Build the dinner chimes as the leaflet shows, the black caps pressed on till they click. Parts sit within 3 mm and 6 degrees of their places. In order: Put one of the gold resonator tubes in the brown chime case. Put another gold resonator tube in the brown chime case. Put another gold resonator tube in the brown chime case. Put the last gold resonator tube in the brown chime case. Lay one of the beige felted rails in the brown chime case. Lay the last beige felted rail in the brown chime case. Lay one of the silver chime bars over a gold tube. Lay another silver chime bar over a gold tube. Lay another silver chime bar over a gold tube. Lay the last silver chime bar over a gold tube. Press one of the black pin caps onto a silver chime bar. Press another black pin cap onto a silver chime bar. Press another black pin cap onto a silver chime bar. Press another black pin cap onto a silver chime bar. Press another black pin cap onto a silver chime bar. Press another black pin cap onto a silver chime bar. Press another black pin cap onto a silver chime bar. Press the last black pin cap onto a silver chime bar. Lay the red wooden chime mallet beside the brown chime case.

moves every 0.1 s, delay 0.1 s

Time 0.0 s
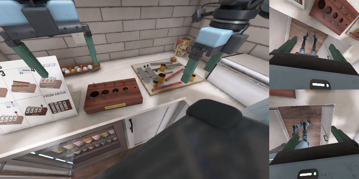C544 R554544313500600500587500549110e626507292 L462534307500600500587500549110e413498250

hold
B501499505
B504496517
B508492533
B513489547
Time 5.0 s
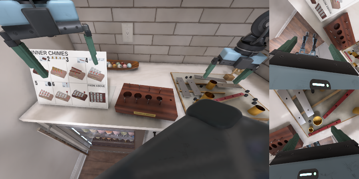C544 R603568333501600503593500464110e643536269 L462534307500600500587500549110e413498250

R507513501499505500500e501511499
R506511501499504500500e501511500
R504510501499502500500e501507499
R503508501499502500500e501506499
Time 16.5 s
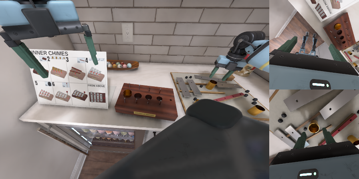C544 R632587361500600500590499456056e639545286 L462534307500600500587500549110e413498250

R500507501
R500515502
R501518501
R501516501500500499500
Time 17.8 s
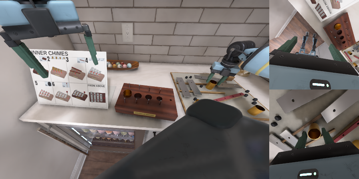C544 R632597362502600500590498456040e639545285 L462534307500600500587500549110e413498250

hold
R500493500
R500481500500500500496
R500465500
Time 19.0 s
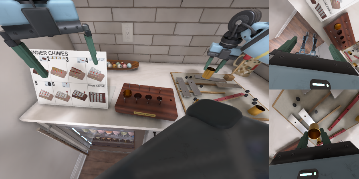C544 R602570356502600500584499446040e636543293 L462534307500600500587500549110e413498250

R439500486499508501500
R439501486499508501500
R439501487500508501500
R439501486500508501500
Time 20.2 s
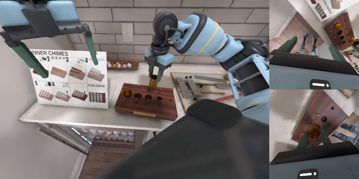C544 R522570340502600500559499419040e595537331 L462534307500600500587500549110e413498250

R466503492500503501500
R477507495500502501500e480498506
R483512496
R488517498
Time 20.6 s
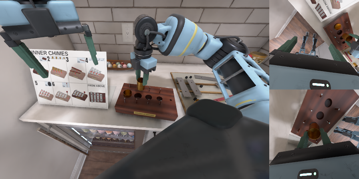C544 R510573338501600500556500417040e585536334 L462534307500600500587500549110e413498250

R494521499
R498521500
R500520500
R500514499
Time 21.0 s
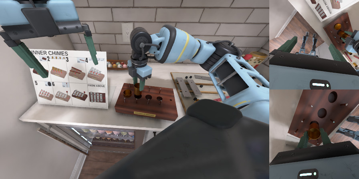C544 R509583338501600500556500417040e584540335 L462534307500600500587500549110e413498250

R500506500
R500501500
hold
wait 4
R500503500
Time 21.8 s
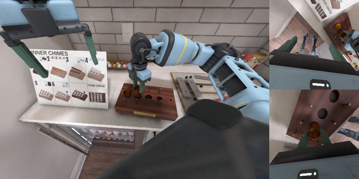C544 R508584337501600500556500417040e584541335 L462534307500600500587500549110e413498250

R500506501
R501507501
R500506500
R500507500500500501500
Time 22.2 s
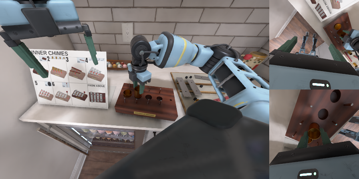C544 R509587338501600500556500417040e585543335 L462534307500600500587500549110e413498250

R500510500
R500513500
R500516500
R500515500
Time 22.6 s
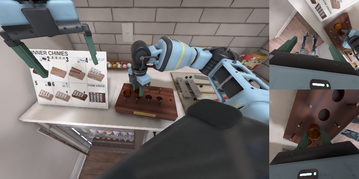C544 R509593338500600500556500417040e585545335 L462534307500600500587500549110e413498250

R500512500
R500506500
hold
hold
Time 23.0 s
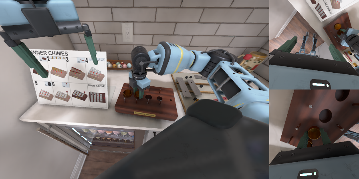C544 R509596338500600500556500417040e586547335 L462534307500600500587500549110e413498250

R500501500500500500510
hold
hold
hold
R500492500e500493500
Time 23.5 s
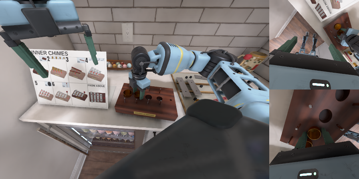C544 R509596338500600500556500417050e586547335 L462534307500600500587500549110e413498250

R500479500
R509468499
R526465497500499499500
R543473496500497500500
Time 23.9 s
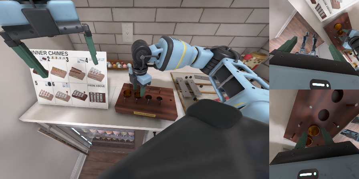C544 R512586337500600500556500417050e590541333 L462534307500600500587500549110e413498250

R556489494500495500500
R563500494500494500500
R564503494500494499500
R564503493499494499500
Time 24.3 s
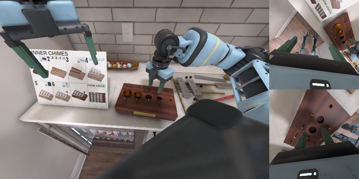C544 R536581334499600501562501422050e614542319 L462534307500600500587500549110e413498250

R563502493499494499500
R563502493500494499500
R564502492500494500500
R563502491500493500500e535505438
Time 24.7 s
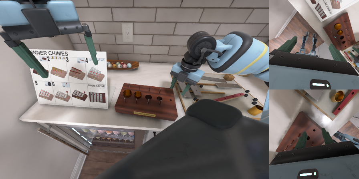C544 R565582331500600500569500428050e635543294 L462534307500600500587500549110e413498250

R563502491500493499500e526508440
R563502491500493499500e520506440
R563502491500493499500e514497441
R562502490500493500500e508488444
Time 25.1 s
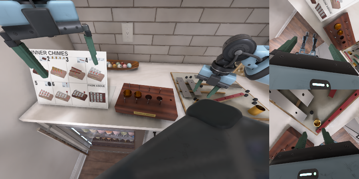C544 R593583326500600500577500436050e644544266 L462534307500600500587500549110e413498250

R562502490500493499500e504487449
R563501490500493499500e501493456
R563502490500493499500e499500463
R563502490500493499500e498502470
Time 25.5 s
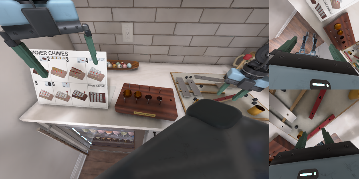C544 R621584321500600500583500444050e645542246 L462534307500600500587500549110e413498250

R563502490500493499500e497501477
R562502490500493500500e498502484
R560502490500493500500e499502491
R548505493500495499500e499501494
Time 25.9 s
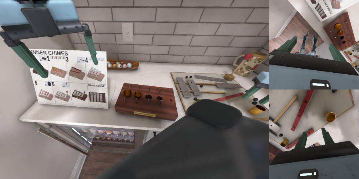C544 R649585315499600500588500453050e644542239 L462534307500600500587500549110e413498250

R530512496e499503497
R514512499
R505506500
hold
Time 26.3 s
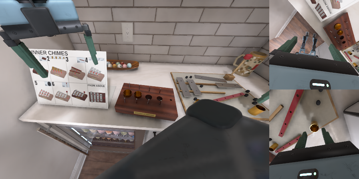C544 R661588312500600499590500456050e643543238 L462534307500600500587500549110e413498250

hold
hold
hold
R499507500
R499515500
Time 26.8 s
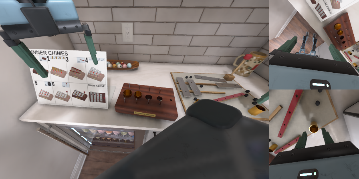C544 R661589312501600499590499456050e643543238 L462534307500600500587500549110e413498250

R500517500
R500515500
R500513500
R500511500
